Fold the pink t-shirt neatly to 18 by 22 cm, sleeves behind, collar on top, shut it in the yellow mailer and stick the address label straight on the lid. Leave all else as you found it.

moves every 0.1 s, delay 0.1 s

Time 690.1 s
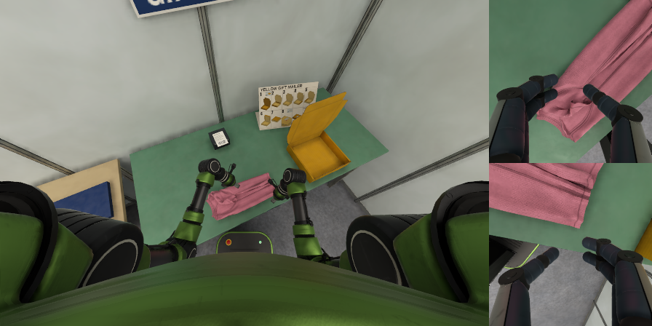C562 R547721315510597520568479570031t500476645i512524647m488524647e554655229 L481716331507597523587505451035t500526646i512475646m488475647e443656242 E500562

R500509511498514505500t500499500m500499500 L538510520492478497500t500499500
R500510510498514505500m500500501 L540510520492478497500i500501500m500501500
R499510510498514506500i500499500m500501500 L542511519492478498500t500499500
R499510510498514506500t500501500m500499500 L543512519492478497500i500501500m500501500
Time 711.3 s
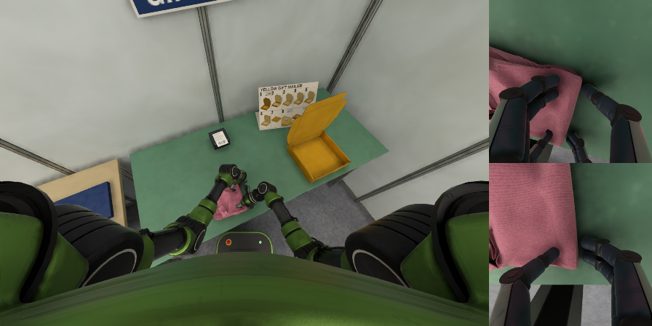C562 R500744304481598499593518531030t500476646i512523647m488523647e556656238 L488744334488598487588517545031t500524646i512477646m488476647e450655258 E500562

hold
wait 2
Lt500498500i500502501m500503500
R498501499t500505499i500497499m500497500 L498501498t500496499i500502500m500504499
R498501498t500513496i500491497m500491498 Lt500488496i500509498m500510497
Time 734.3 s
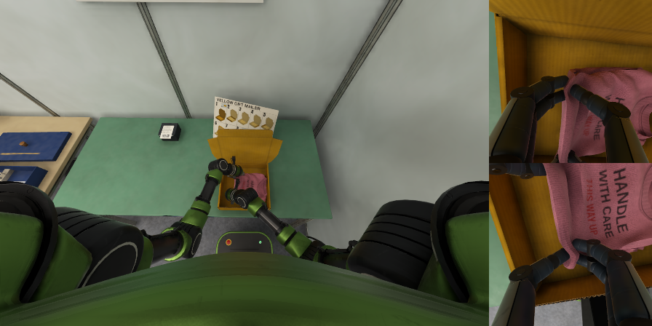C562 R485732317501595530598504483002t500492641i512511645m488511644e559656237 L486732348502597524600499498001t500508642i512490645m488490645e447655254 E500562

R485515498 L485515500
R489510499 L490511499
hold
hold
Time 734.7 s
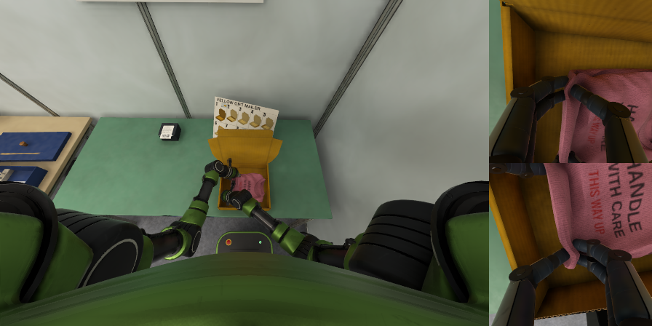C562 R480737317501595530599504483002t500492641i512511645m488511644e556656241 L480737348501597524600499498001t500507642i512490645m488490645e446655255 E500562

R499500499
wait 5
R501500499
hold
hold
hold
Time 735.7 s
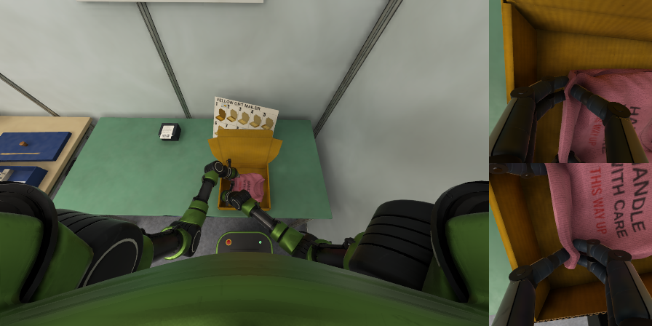C562 R479738317501595530599504483002t500492641i512511645m488511644e555656242 L480738348501597524600499498001t500507642i512490645m488490645e446655255 E500562

L500500500
R500500499 L500501500
R499502499 L499502500
R498504499 L498504499
R498505499 L497505499500499499500
R498505499 L497506499500499498500
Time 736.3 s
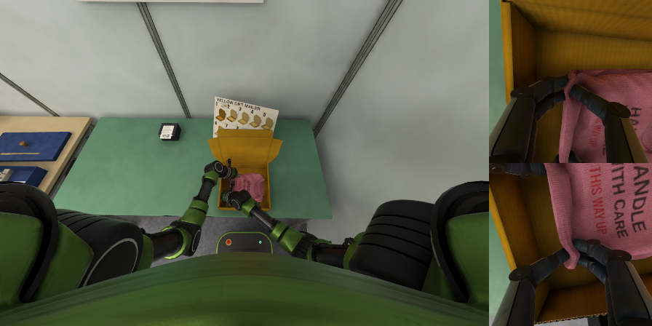C562 R479739317501595530599504483002t500492641i512511645m488511644e555656242 L479739348501597524600499498001t500507642i512490645m488490645e446655256 E500562

R498505499 L497505499
R499505499 L497505499501500498500i500515493m500515493
Lt500485493i500514494m500514494
R500503498t500513494i500487495m500488495 L499502500500500499500t500486493i500513494
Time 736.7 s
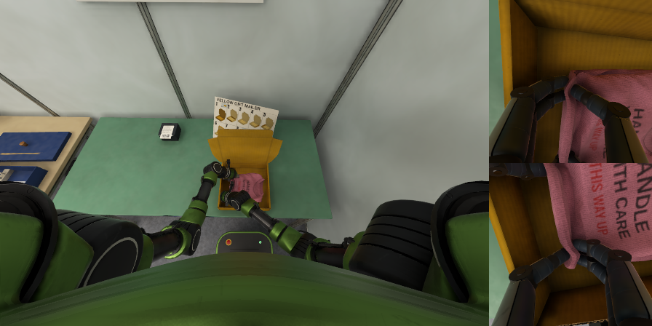C562 R478741317501595530599504483002t500492641i512511645m488511644e554656243 L479741348503597524600498499001t500507642i512490645m488490645e446655256 E500562

Rt500509497i500491497m500491497 L500501500500500499500t500491496i500509496m500510496
R501501499t500507497i500492497m500493497 L501501500t500502501i500500499m500500499
Rt500503499i500496498m500496499 L501501499t500511503i500493501m500493501
R502500499t500495502i500503500m500503501 L502501499t500511503m500493501
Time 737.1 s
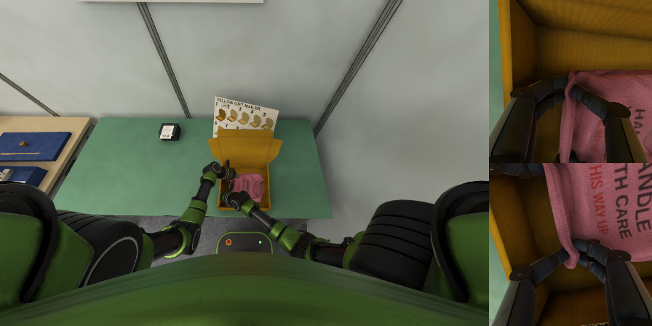C562 R478741317501595530599504483002t500491642i512511645m488511645e554656243 L478741349504597524600496499003t500508643i512489646m488489646e446655256 E500562

R502500499t500487503i500510501m500510501 Lt500515502i500489501m500488501
R502500499t500486503i500511502m500511502 Lt500513502i500493501m500490501
Rt500489502i500509501m500509501 Lt500511501i500496500m500491500
R501500499t500496501i500504501m500507501 Lm500494500
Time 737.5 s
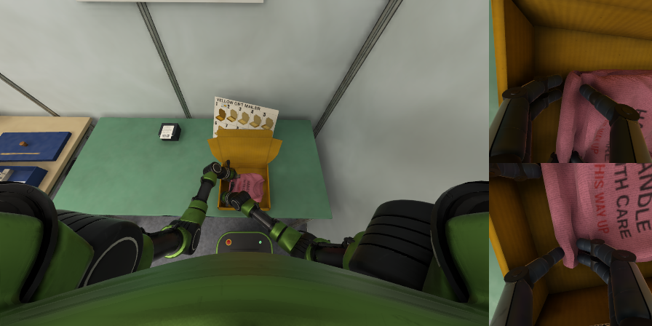C562 R479741317501595530599504483021t500480645i512518646m488518646e554656243 L479742348504597524600496499028t500524646i512479647m488479647e446655256 E500562

Lt500503500
Ri500501500m500504501 Lt500500499i500501500m500499500
R500499499i500501500 L500498499t500493498i500504499m500504499
R500496499 L500496499t500488497i500508498m500509498
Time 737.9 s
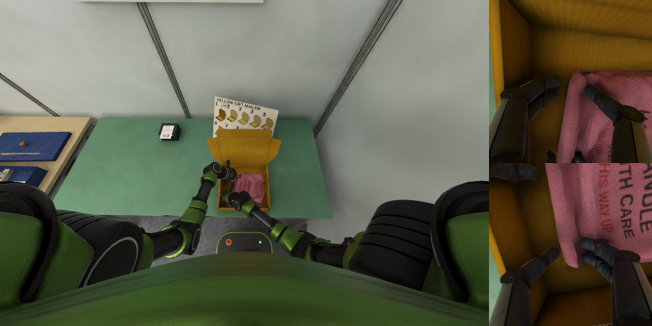C562 R479742317501595530599504483029t500476646i512522647m488524647e554656243 L479742348504597524600496499034t500528645i512479646m488476646e446655256 E500562

R500492499m500502500 L500492499t500484495i500511496m500512496
R499487499 L499487499t500501501i500495501m500498501
R499482499m500500499 L499482499
R499477499m500498500 L499477499t500508503
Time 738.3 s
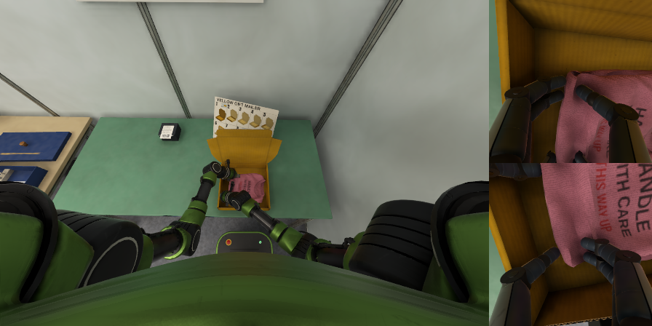C562 R479739317501595530599504483031t500476646i512522647m488525647e555656242 L479739348504597524600496499019t500518643i512483645m488482645e446655255 E500562

R499474500m500498500 L499474499
R499473500 L499473499
R499473500 L499473500
R499474499t500499500i500501500 L499474499t500501500i500499500m500499500
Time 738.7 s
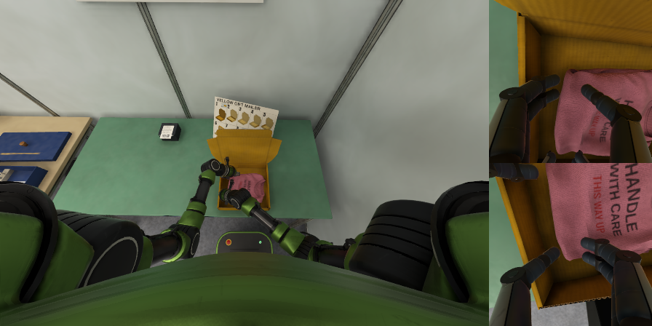C562 R478732317501595530599504483030t500476646i512522647m488524647e556656241 L478732348504597524600496499029t500524645i512477647m488477647e445656253 E500562

R500475499500499501500 L499475499501502500500
R502476499500498501500t500498500i500502500m500501500 L498476498502503499500t500502500i500499500m500498500
R506477499500497501500 L497477497502503499500t500501500i500499500m500499500
R508478499500497501500 L497478496502503499500t500501500i500499500m500499500
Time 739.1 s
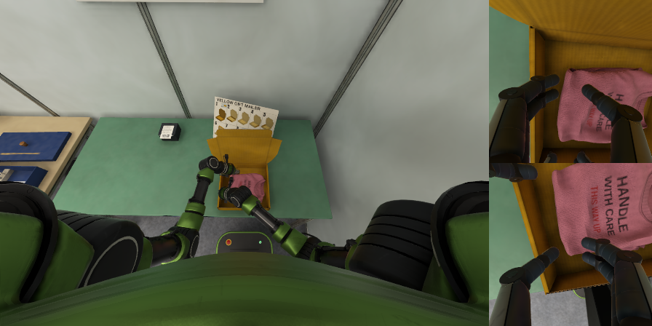C562 R478724317500595530599505484032t500475646i512524647m488524647e557656239 L478724348505597525600496497032t500525645i512476647m488476647e445656251 E500562

R512478499500497501500m500501500 L496478495502503499500i500499500
R514478499501497501500t500499500i500501500m500501500 L496478494503504499500t500501500i500499500m500499500
R517477499501496502500m500501500 L495477493503504499500i500499500m500499500
R520477498t500499500i500501500m500501500 L494477492503504499500t500502500i500498500m500498500
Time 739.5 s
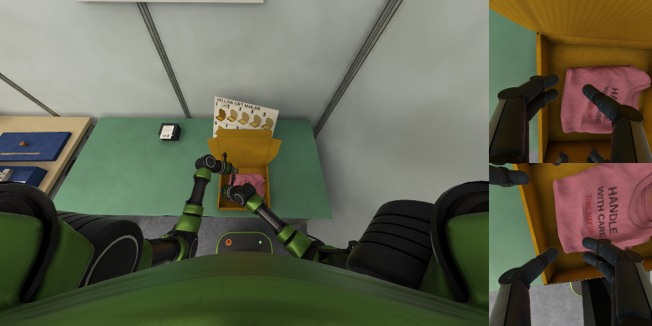C562 R482717317498595531599506488034t500474646i512525647m488525647e560656236 L476717347507596528600495493034t500526645i512475647m488475647e444656248 E500562

R523477498500496501500i500501500m500501500 L494477491503504499500t500501500i500499500
R524477498500496501500t500498500i500502500m500502500 L493478490503504499500t500501500i500499500
R527477498500496501500 L493477490503504499500t500501500i500499500m500499500
R528477499500497501500 L492477489503503498500m500499500
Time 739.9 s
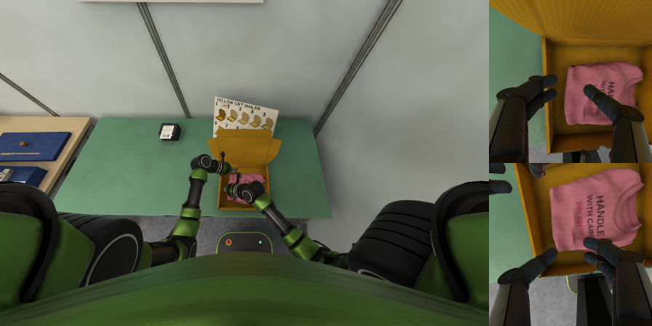C562 R489710317495595531599508492037t500472646i512526647m488526647e563655232 L474710345509595531599494489036t500527645i512474647m488474647e444656244 E500562

R531477499500497501500 L492477489502503498500t500501500i500499500
R531477498501497501500i500501500m500501500 L492477488502503499500t500501500i500499500m500499500
R530479498501497501500 L492479489502504499500i500499500
R527482498500497501500 L493482490502503499500
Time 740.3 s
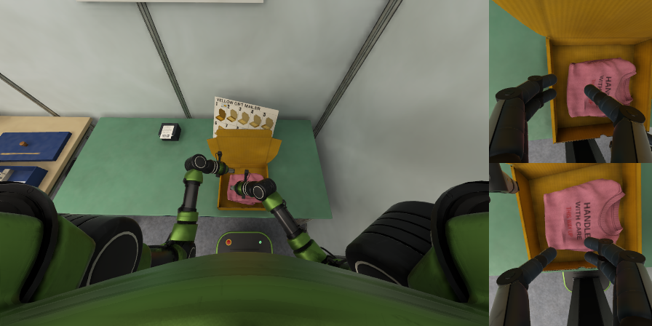C562 R498703316492595531599510496039t500472646i512527647m488527647e565654226 L472703342512594533599492485039t500528645i512473647m488473647e444656240 E500562

R521486499 L494486492502502499500
R515490499 L496490494
L498494496501501500500
hold
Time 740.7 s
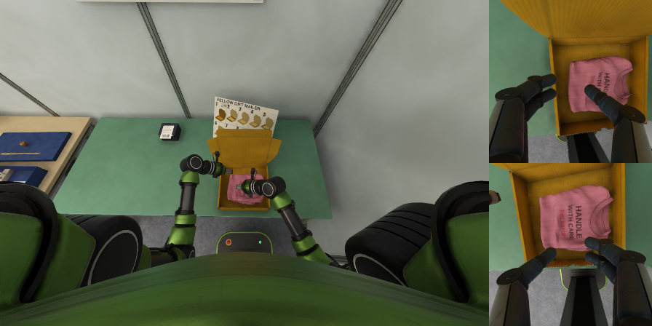C562 R504699316491595530599511498039t500472646i512528647m488528647e564653222 L470699340514593534598492483039t500529645i512472647m488473647e444656238 E500562

hold
hold
R501500499500499499500t500499500m500501500
R501500499500498499500t500498500i500502500m500502500 L499500499
R501500500500497497500 L498499498
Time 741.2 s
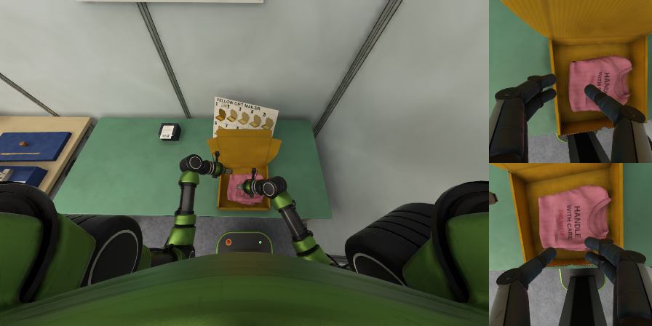C562 R505699316491595530599510498040t500471646i512528647m488528647e564653221 L470699339514593534598492482039t500529645i512472647m488473647e444656237 E500562

R501501500500495496500t500497500i500503500m500503500 L497499498
R501502501499493494500 L497499497
R502503501499491493500t500497500i500503500m500503500 L496499497
R503504502499489491500t500496500i500504500m500504500 L495499496
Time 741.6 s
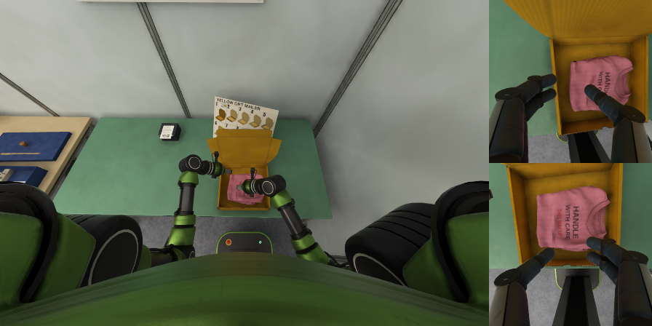C562 R505699317494595529600506504045t500468646i512531647m488531647e564654223 L469699339514593534598492482039t500529645i512472647m488473647e444656237 E500562

R503505503498487489500m500503500 L493499496
R503506503498486487500t500494500i500506500m500505500 L493499495
R503507503498484486500t500497500i500503500m500503500 L492498495
R503508503497483485500t500494500i500506500m500507500 L492498495
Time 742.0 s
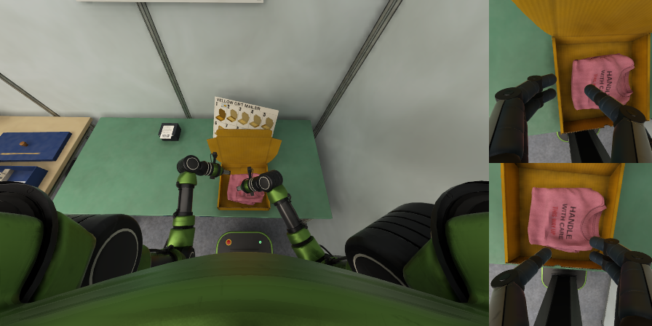C562 R506701318501596527598494517055t500463646i512536647m488535647e561655228 L467698338514593534598492482039t500529645i512472647m488473647e444656236 E500562

R503508503497483485500t500497500i500503500m500504500 L491498495
R502509502497483485500t500493500i500507500m500507500 L491498495
R502509502497483485500t500496500i500504500m500503500 L491499494
R502509502498482485500t500493500i500508500m500507500 L491499494
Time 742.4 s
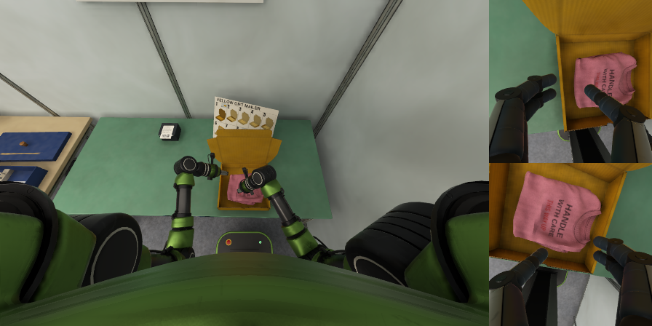C562 R508704319511596526591480535067t500457646i512541647m488541647e559656234 L465698337514593534598492482039t500529645i512472647m488473647e444656235 E500562

R502510502497482485500t500496500i500504500m500504500 L491499494
R501510501497482485500t500493500i500508500m500508500 L492498495
R501511501497483485500i500504500m500505500 L492498495
R501511500497483487500t500493500i500507500m500507500 L492498495
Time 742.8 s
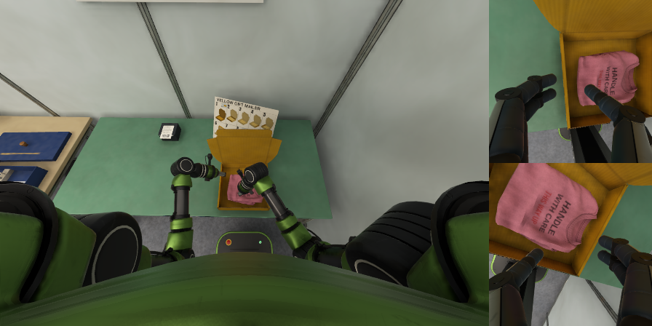C562 R508707320522594526579467552080t500451646i512548647m488548647e555656240 L462698335514593534598492482039t500529645i512472647m488473647e445656234 E500562

R500511500497482489500 L492498495
R500511500497481494500t500494499i500507499m500507499 L492498495
R500512500496480497500t500495499 L491498495
R501513500496480500500t500494500i500506500m500506500 L491498494
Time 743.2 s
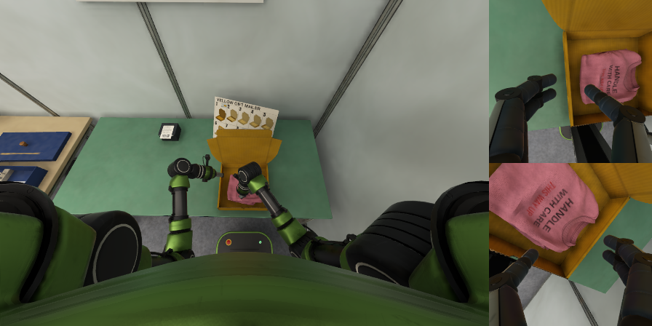C562 R508711320527592528563461567094t500444646i512555647m488555647e553656244 L459697334514593534598492482039t500529645i512472647m488473647e445656233 E500562

R501513500495480502500t500496500i500504500 L492499494
R501514500495480502500t500495500i500506500m500505500 L492499495
R500514500495480503500t500496500m500504500 L492499495
R500514500495480502500t500494500i500506500m500505500 L492498495
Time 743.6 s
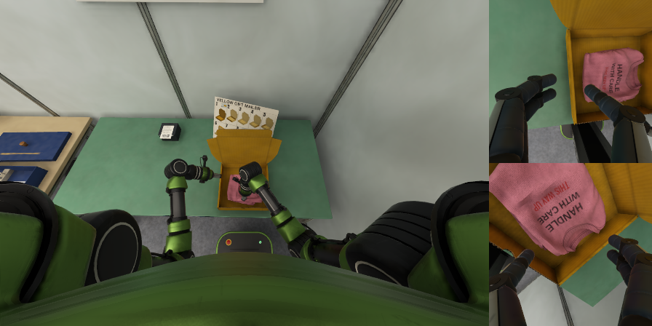C562 R508715320519594528547466581106t500438646i512561647m488561647e552656246 L457697333514593534598492482039t500529645i512472647m488473647e446655232 E500562

R500514500495480502500t500496500m500504500 L491498495
R499515500495480502500t500495500i500505500m500505500 L491498495
R499516500495481502500i500504500m500504500 L491499495
R499515501495482502500t500495500i500504500m500505500 L492499495
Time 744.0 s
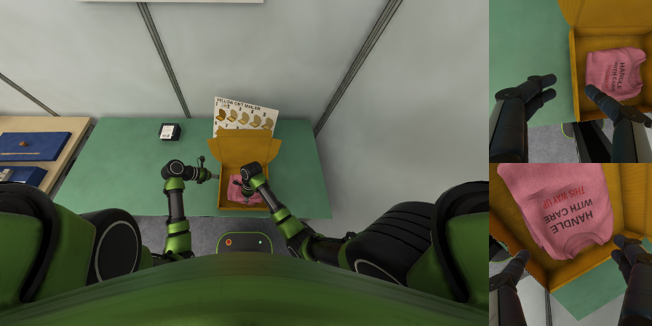C562 R508720321511596526529471591119t500432645i512567647m488567647e551656247 L454697332514593534598492482039t500529645i512472647m488473647e446655232 E500562

R499515500495483502500i500503500m500504500 L493499495
R499513500496484502500t500497500i500503500m500503500 L494498495
R499511500496486502500t500497500i500503500m500503500 L494498496
R499509500497488502500 L495498496
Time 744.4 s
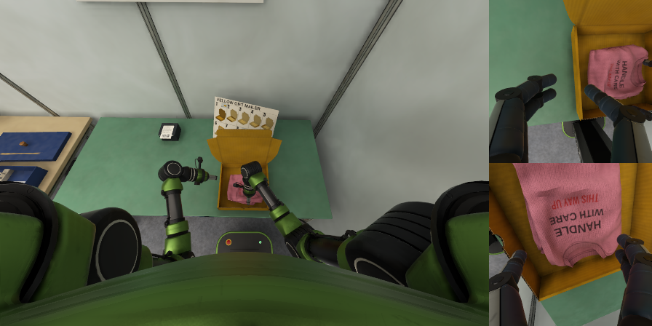C562 R507724321504597523513477596126t500427645i512572646m488572646e550656250 L452697330514593534598492482039t500529645i512472647m488473647e447655231 E500562

R500508500498491501500 L496499497
R500505500499494501500
R500504500499496500500
hold
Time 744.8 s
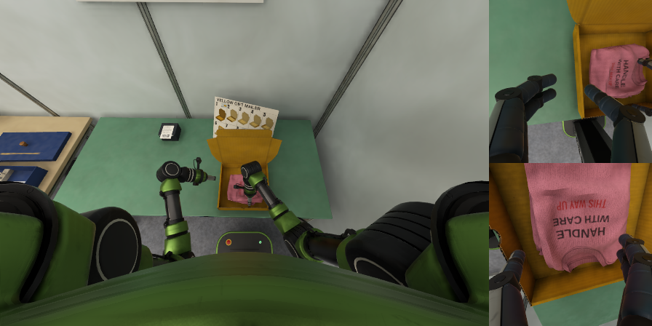C562 R507727321501598521503479598126t500425645i512574646m488574646e549655252 L450696330514593534598492482039t500529645i512472647m488473647e447655231 E500562

L500499499
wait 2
R501501498
R502502498499500500500
R504505498498500500500
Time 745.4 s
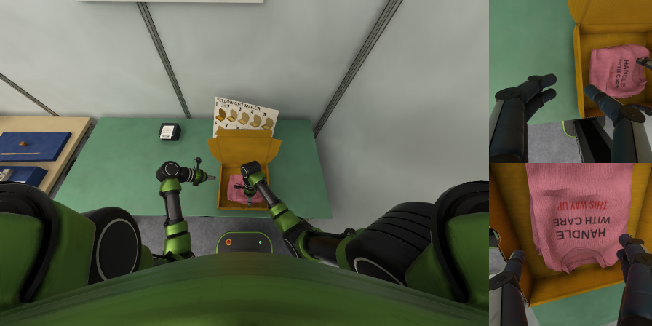C562 R507727321501598520502480598126t500425645i512574646m488574646e548655253 L450696330514593534598492482039t500529645i512472647m488473647e447655231 E500562

R505507498497500500500
R506510498497500500500 L500500499
R506511498497500500500
R505512498496500500500
